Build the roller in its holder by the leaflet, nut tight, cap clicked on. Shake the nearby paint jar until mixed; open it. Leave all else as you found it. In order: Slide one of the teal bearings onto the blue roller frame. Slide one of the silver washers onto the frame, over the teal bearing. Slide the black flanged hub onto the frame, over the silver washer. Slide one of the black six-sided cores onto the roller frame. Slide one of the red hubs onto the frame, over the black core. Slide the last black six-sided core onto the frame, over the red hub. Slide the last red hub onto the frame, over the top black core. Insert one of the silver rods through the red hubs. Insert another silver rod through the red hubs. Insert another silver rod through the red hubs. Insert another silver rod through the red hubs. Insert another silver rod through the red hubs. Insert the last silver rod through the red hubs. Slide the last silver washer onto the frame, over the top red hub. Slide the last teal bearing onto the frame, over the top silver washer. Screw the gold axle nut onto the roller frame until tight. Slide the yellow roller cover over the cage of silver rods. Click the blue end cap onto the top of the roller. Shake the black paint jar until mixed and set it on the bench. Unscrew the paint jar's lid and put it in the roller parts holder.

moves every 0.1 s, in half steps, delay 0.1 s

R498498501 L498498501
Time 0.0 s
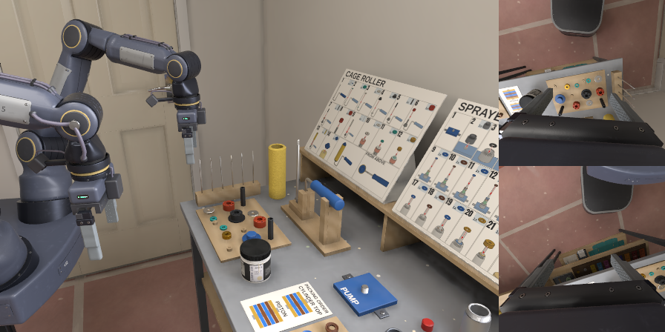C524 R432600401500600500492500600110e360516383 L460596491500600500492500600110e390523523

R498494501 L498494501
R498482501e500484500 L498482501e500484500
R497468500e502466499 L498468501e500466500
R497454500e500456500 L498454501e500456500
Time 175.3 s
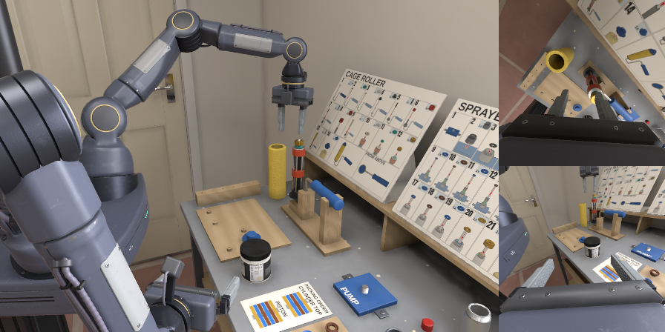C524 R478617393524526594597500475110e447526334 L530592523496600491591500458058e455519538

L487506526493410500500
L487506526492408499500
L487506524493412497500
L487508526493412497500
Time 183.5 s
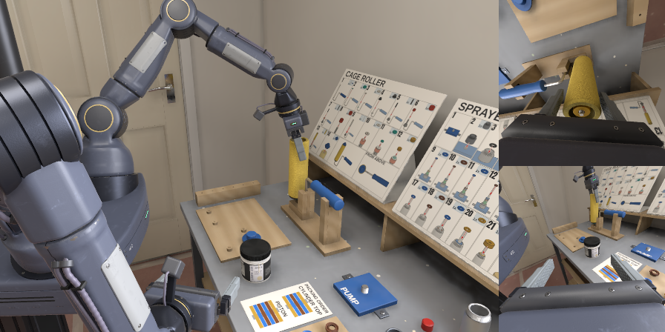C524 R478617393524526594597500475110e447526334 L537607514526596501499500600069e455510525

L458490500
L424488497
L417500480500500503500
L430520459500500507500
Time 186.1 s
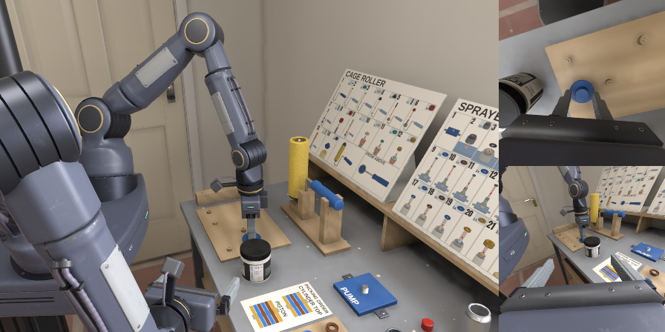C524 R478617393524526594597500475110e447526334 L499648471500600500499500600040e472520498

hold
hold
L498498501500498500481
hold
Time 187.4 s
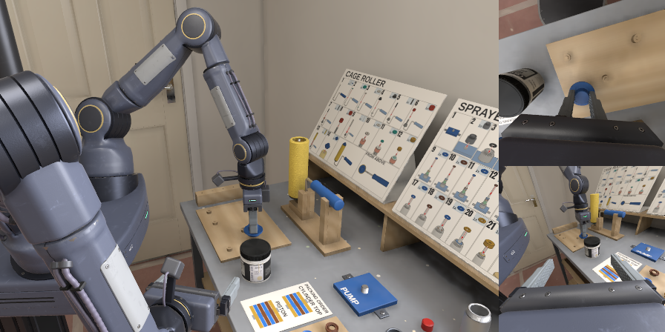C524 R478617393524526594597500475110e447526334 L501640472500600500498500600026e469516501

L549418546
L553416548
L552418547
L552416547e482492530
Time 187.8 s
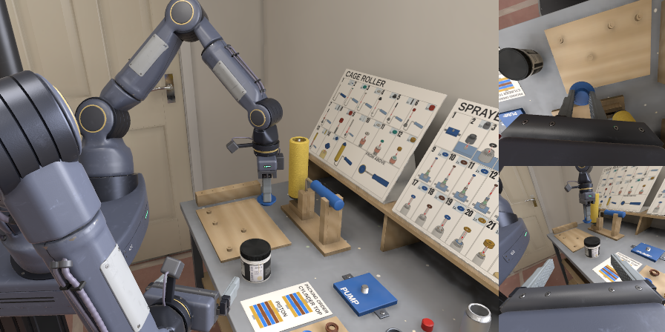C524 R478617393524526594597500475110e447526334 L511622481500600500498500600026e461510511

L548420544
L549420546
L551420545
L551418545
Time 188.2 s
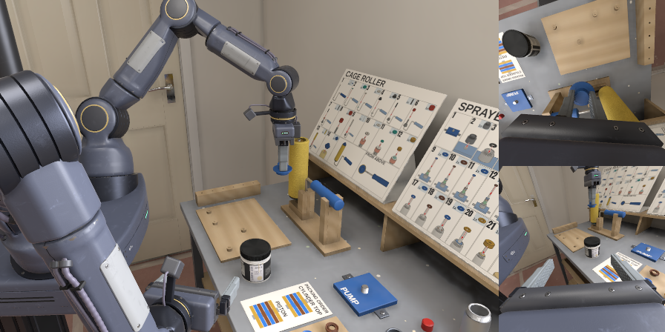C524 R478617393524526594597500475110e447526334 L523604491500600500498500600026e458509516

L547428543
L542440539
L524472524
L509498509
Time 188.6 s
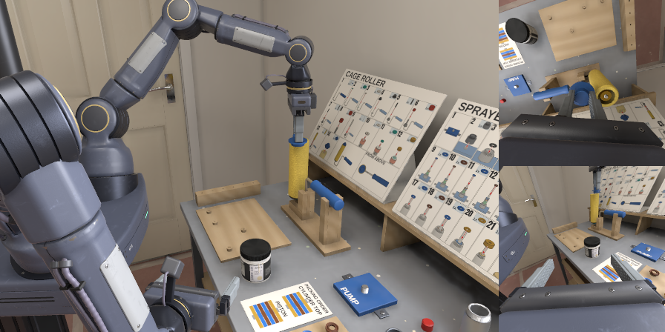C524 R478617393524526594597500475110e447526334 L533589500500600500498500600026e459510517

L500506503
hold
hold
hold
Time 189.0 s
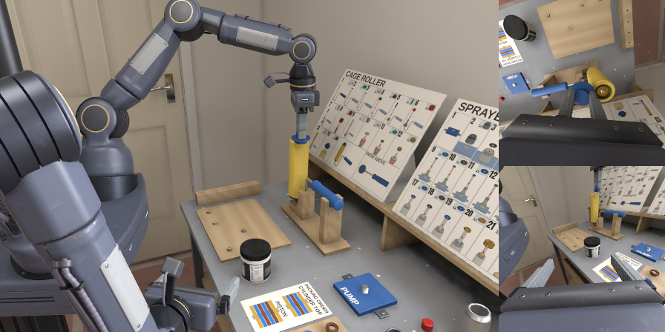C524 R478617393524526594597500475110e447526334 L535589501500600500498500600026e460511517

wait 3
L500500527
L500502552
L500504559
L500506549
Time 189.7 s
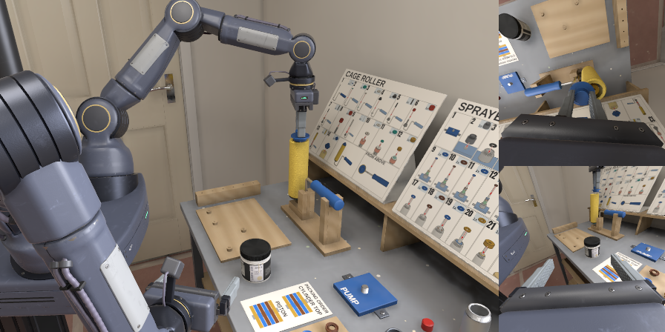C524 R478617393524526594597500475110e447526334 L535589508500600500498500600026e460512519

L499512530
L500518510
L498520501
L497520500
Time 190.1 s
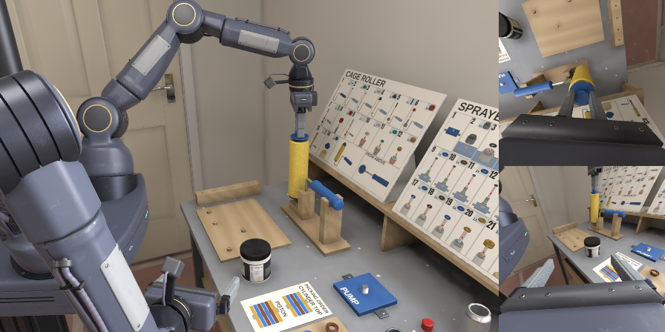C524 R478617393524526594597500475110e447526334 L536592513500600500498500600026e460513521

L498518501
L498524501
hold
L498520501
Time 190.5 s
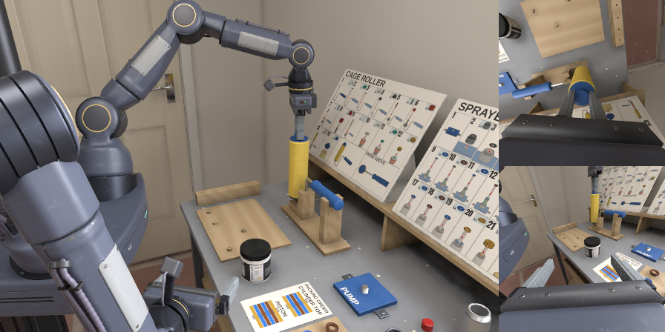C524 R478617393524526594597500475110e447526334 L535593513500600500498500600026e460513522

L498508501
L498494501
L498490501
hold
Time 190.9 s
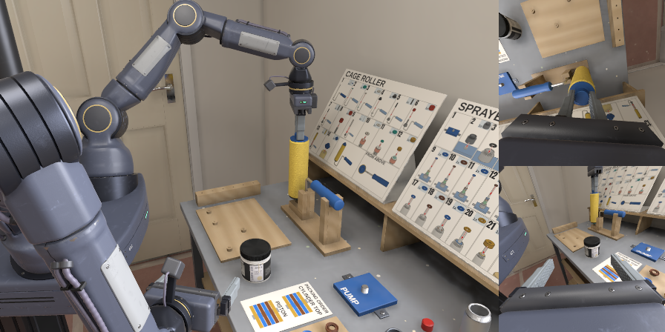C524 R478617393524526594597500475110e447526334 L535593513499600500498500600026e460513521

hold
hold
hold
hold
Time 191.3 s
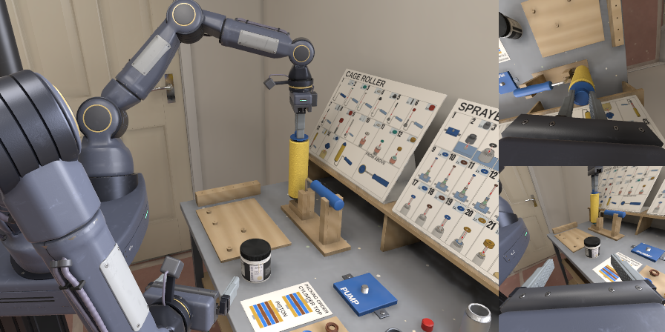C524 R478617393524526594597500475110e447526334 L535592514500600500498500600026e460513521

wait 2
L497492500
L497486500
L498496501
L498512501
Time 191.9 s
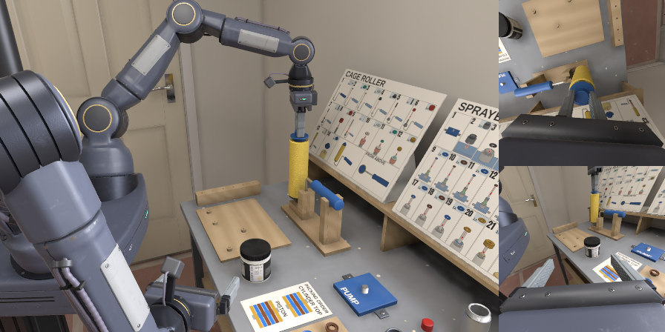C524 R478617393524526594597500475110e447526334 L535591513500600500498500600026e460512521

L498522501
L498522501
L498524501
L498532501
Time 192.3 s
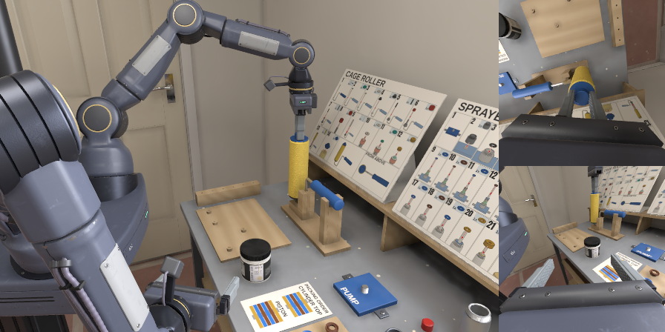C524 R478617393524526594597500475110e447526334 L535593513500600500498500600026e460513521

hold
hold
L498522501
L498512501
